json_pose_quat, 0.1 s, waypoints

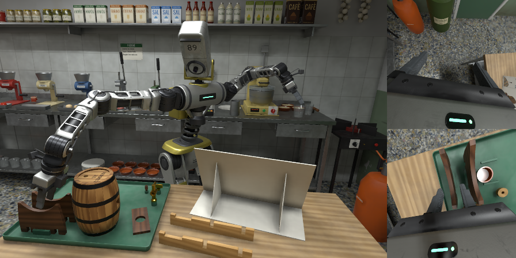R 135 -774 933, -26 -25 -93, -68 73 0, 40. L 375 473 1167, 55 29 -78, 46 -89 0, 110. Base. Camera 987 -884 1403, -71 64 -29, 67 75 2
{"right": {"position": [0.135, -0.774, 0.933], "rotation": [0.169, 0.360, -0.915, 0.068], "gripper": 0.040}, "left": {"position": [0.375, 0.473, 1.167], "rotation": [0.077, -0.917, -0.226, -0.319], "gripper": 0.110}, "base": [0.000, 0.000, 0.000]}

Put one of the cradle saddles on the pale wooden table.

{"right": {"position": [0.133, -0.775, 0.926], "rotation": [0.168, 0.362, -0.914, 0.068]}, "left": {"rotation": [0.079, -0.917, -0.227, -0.319]}}
